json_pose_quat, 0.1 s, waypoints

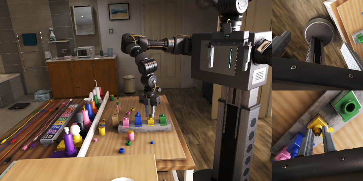R 428 -201 96, 0 -1 -100, -46 89 -1, 20. L 380 220 432, 0 0 -100, 23 -97 0, 110. Base. Camera 1038 647 580, -50 -81 -30, -84 54 -5
{"right": {"position": [0.428, -0.201, 0.096], "rotation": [0.000, 0.238, -0.971, 0.004], "gripper": 0.020}, "left": {"position": [0.380, 0.220, 0.432], "rotation": [0.001, -0.993, -0.118, -0.002], "gripper": 0.110}, "base": [0.000, 0.000, 0.000]}

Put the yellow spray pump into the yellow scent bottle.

{"right": {"rotation": [-0.001, 0.234, -0.972, -0.002], "gripper": 0.024}, "left": {"position": [0.380, 0.220, 0.433]}}
